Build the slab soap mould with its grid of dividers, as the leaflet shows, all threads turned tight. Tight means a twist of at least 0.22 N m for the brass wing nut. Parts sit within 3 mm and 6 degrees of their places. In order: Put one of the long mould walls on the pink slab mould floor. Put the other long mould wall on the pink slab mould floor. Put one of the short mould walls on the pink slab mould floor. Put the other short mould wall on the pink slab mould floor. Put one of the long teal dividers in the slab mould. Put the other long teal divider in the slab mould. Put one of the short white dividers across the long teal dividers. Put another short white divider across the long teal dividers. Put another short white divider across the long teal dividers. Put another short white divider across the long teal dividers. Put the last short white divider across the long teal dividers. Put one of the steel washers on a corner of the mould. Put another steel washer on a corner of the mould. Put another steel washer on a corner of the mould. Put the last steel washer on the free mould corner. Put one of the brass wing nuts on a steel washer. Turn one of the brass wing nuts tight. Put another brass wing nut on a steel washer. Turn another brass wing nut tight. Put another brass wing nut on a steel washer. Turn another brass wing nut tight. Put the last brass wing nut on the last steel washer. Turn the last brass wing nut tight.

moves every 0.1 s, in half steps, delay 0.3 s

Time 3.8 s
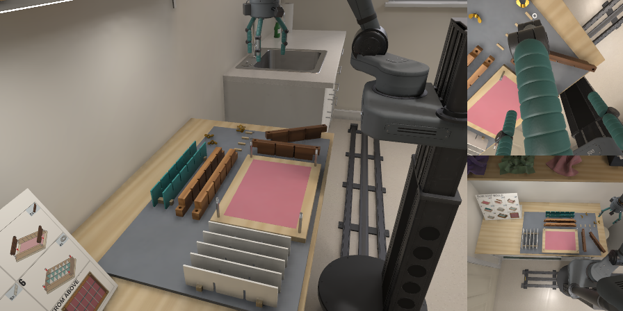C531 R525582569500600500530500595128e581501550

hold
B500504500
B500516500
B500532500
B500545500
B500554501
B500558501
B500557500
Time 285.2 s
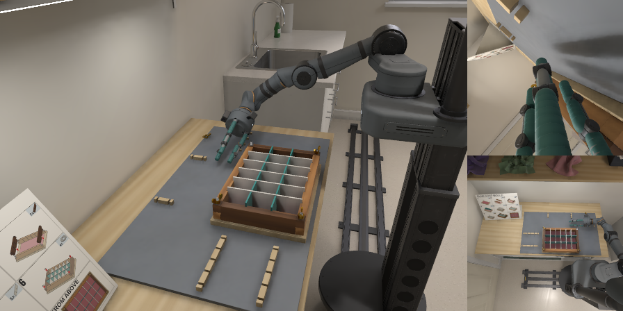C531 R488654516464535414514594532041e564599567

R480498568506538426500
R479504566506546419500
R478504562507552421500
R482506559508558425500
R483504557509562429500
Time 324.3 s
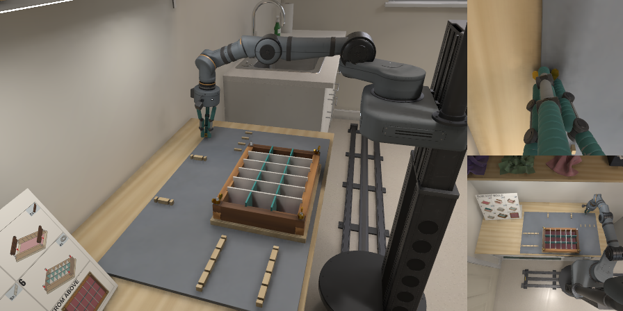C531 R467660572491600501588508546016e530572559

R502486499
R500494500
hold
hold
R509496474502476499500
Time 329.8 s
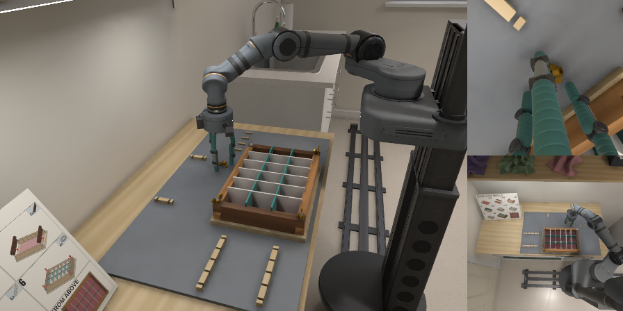C531 R485660512500600500544500590059e537562527

R501506502500500500500
R500504500
R500502500500500500482
R500502500
hold
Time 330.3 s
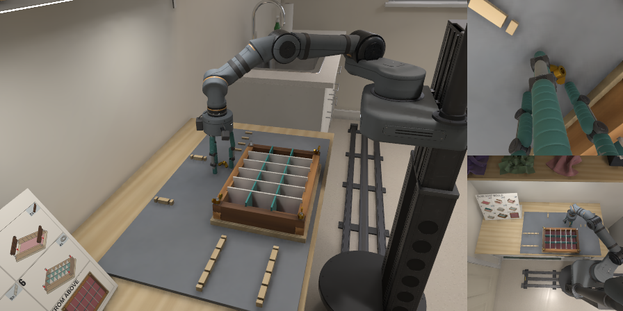C531 R485662512500600500548500588059e537564526

hold
hold
hold
hold
R501504502500500500505
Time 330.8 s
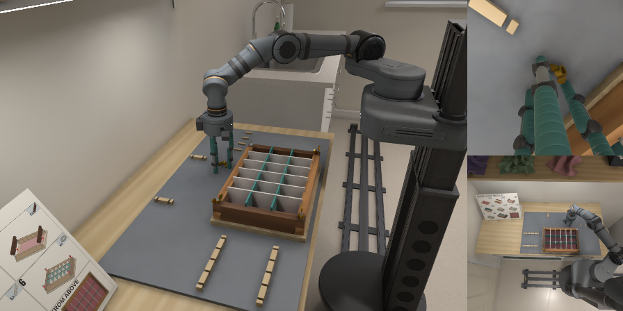C531 R485662512500600500548500588046e537564526

R502502501498500501500
R504490505490498503500
R506478507477498509500
R506478507461496515500
R505486505446496522500
R501492504441496525500
R501494504439496528500
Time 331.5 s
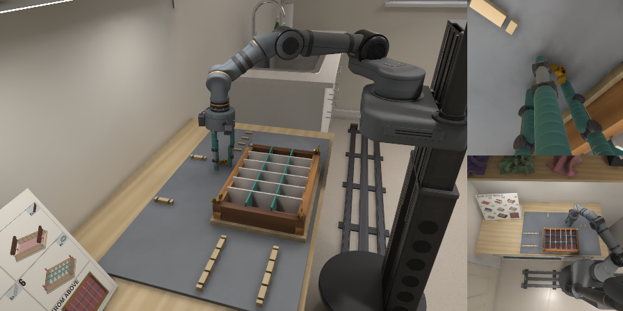C531 R486659513494599485546516587046e543561535

R501492502440496530500
R499490504440496530500
R500490506442496529500
R500490508442498529500
R502490508448498527500
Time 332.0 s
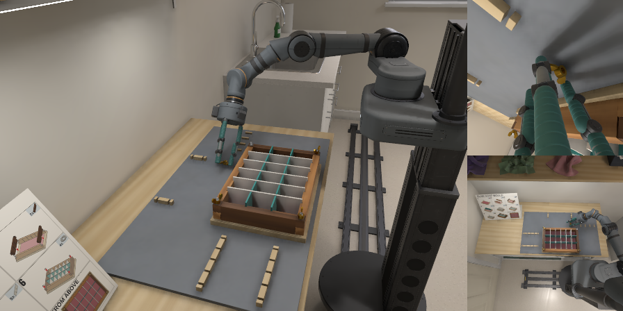C531 R487657514474573437532568566046e557574556

R502490508455498523500e518600534
R502492508468500518500
R504494505477500513500
R503496503488500508500
hold
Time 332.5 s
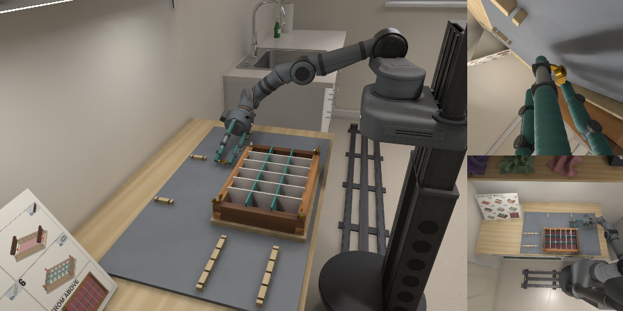C531 R488655516464534413513594531046e563599568

hold
hold
R500508500500500500509
R500514500
R498516501
R498512501
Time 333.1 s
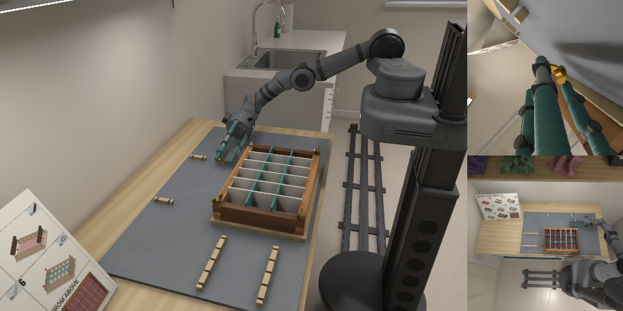C531 R488654516463528411510596526046e563602569

R502510501
R504512507
R506512513
R507512517
R507510517503500497500
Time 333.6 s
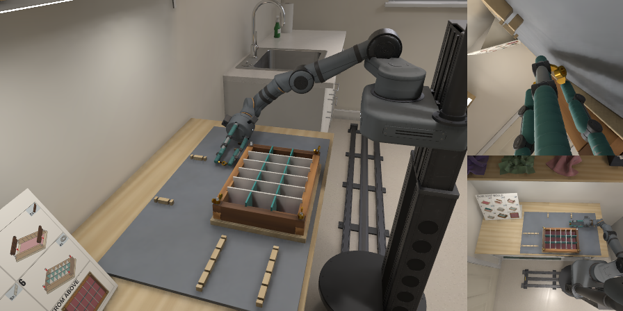C531 R488657516463526411509596525046e562604569

R506508513
R504504507
R504504505500500500512
hold
hold
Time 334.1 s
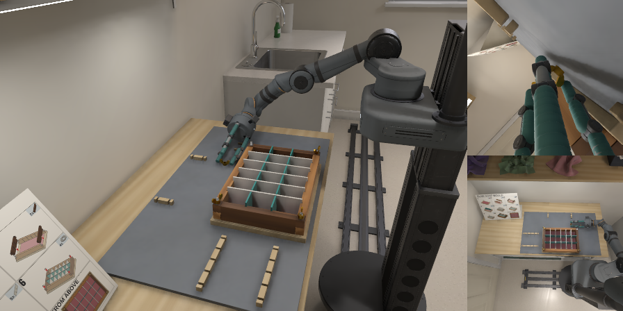C531 R489658519463527411510596525046e563604570

hold
hold
R500502500
R500500500
R500486500
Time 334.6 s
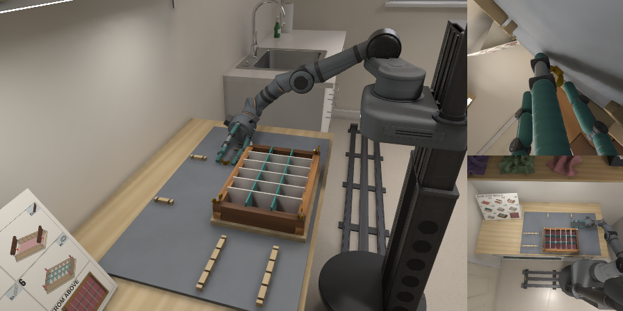C531 R489658520463527411510596525058e563605571

R500470500
R500464500
R502472499504500499478
R499488496517500493500
R498500494530500487500
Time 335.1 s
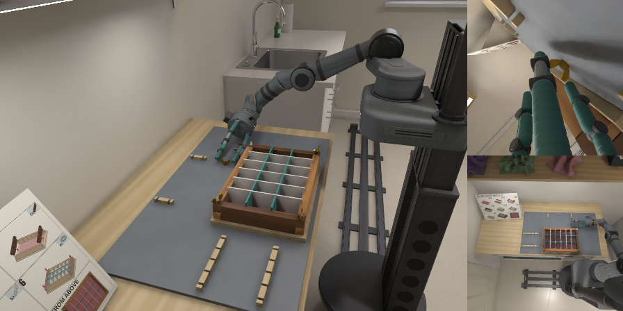C531 R489653520463528411510596525058e564601571

R500504494543498482500
R501506496552498477500e490410457
R499506496557500475500
R498506499557500475500
R499506498557500475500
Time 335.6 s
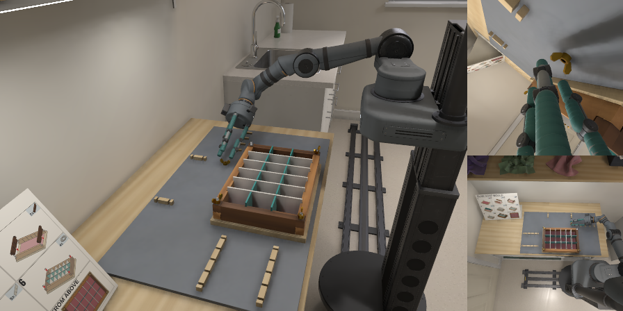C531 R489652519469558424522582553036e564583564

R500504500556500476500
R500504500556500476500
R501502502556500476500
R500502500552500479500e451480424
R500502500543500482500
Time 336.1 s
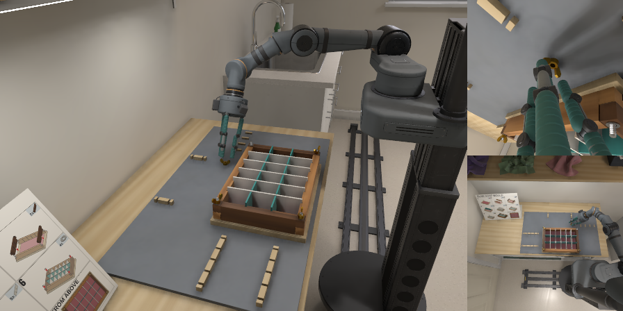C531 R489654519485592464535539585036e554562548

R500500500534500486500
R500498500524500491500
R502502499513500494500
hold
hold
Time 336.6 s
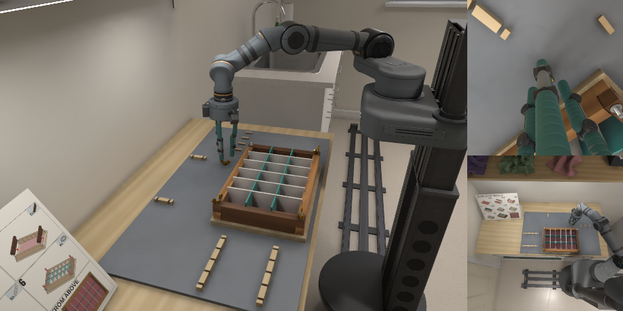C531 R489653519498600498538502592036e544559533

hold
hold
hold
R501502498
hold
hold
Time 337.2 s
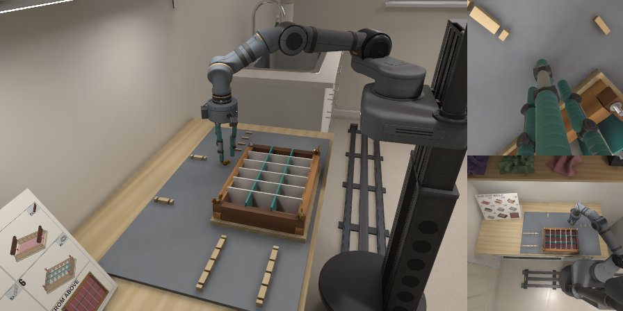C531 R489654519500600500538500592036e543559532

hold
R501518502
R499536504
R499536502500498500500
R498524501
R500512500
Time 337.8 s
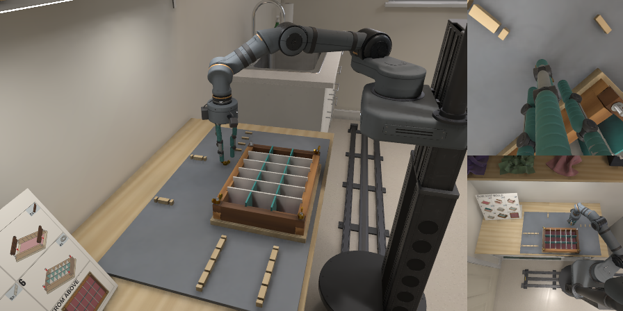C531 R489656519500600500538500592036e542561532

R500506500500500500472
R500502500
hold
hold
hold
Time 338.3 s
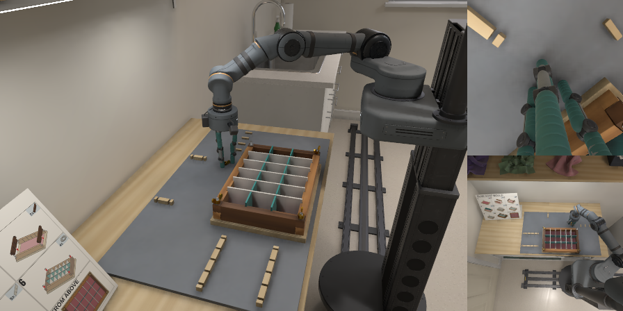C531 R489661519500600500537500593034e542564531

hold
hold
hold
R502494499
R509468502500496500500
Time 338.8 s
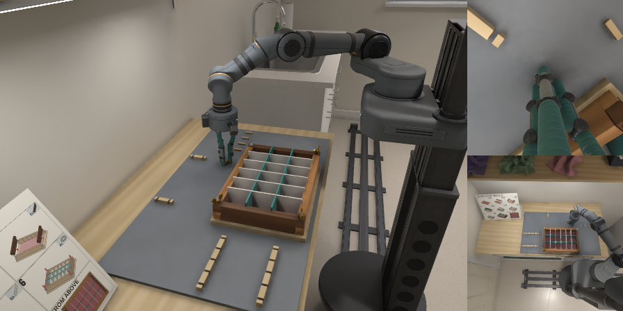C531 R489661519500600500537500593017e542564532

R518442503500488500500
R533438505500458500500
R545446506501428498500
R550454507501412498500e543448506
R548460507499410498500e538458508
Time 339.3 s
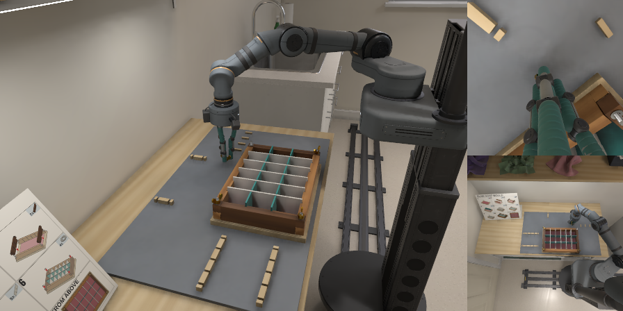C531 R491653519499600500530500595016e547555533

R546464508499410498500
R545464506501414498500
R545466506501424498500
R541470505499436498500
R530490504499458498500
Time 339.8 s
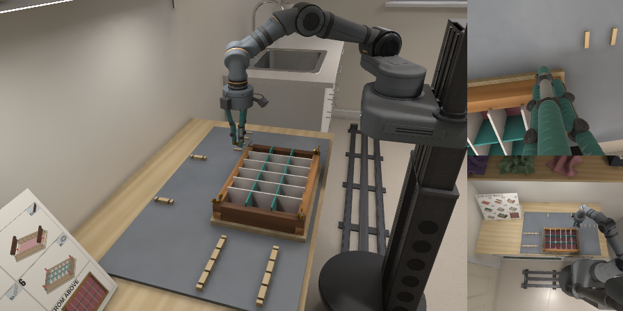C531 R504641521499600500451499587016e558541534

R518508503501480498500
R507512502
R500506500
hold
hold
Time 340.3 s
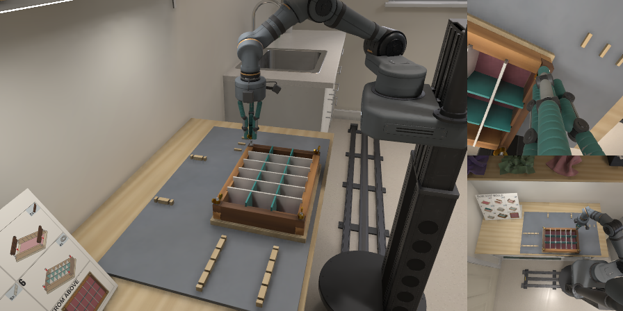C531 R512638522500600500420500560016e563536535

hold
hold
hold
R498498501
hold
hold
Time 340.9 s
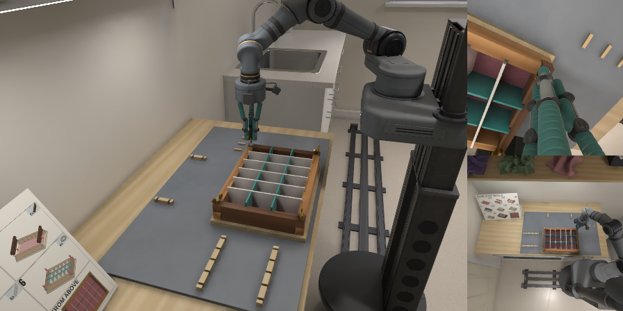C531 R512638522500600501420500561016e563536535

hold
R502506501
R504510505
R503514503
R501512502
R500508500
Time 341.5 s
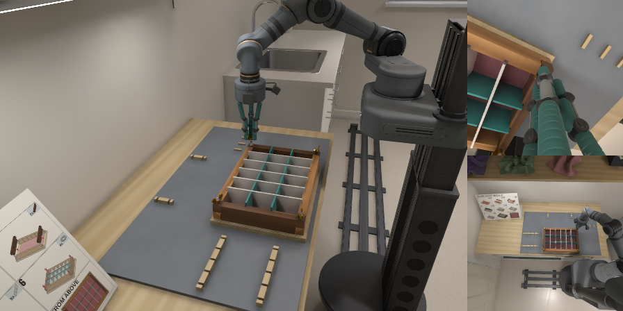C531 R512639523500600501420500561016e563537535

hold
hold
hold
R500506500
R500510500
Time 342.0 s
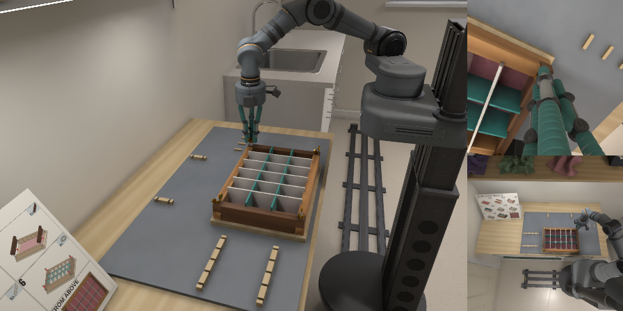C531 R512641523500600501420500561016e562538535

R500510500
hold
hold
R500502500501506502500
R500502500501548502500
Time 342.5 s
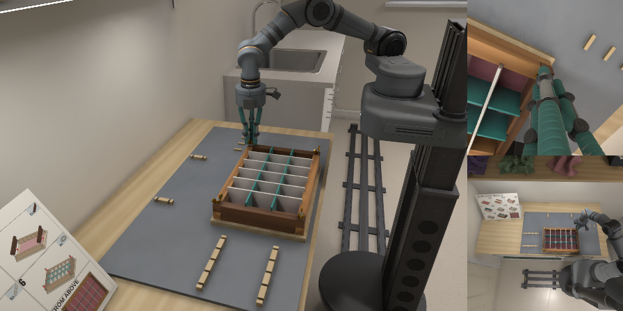C531 R512643523500600500420500561016e562539535

R499502498501592502500
R499502498501612502500
R499502498501618502500e512516499
R499502498501618502500
R499502496501618502500
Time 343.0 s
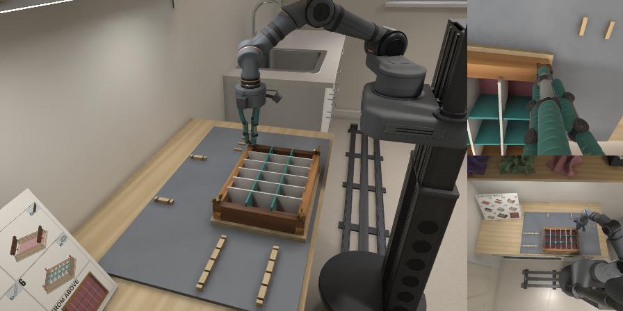C531 R513643523500600500464500593016e562540535

R497502497501618502500
R497502497501616502500e510518497
R497502497501616502500
R495502497501618502500
R495502497502616499500
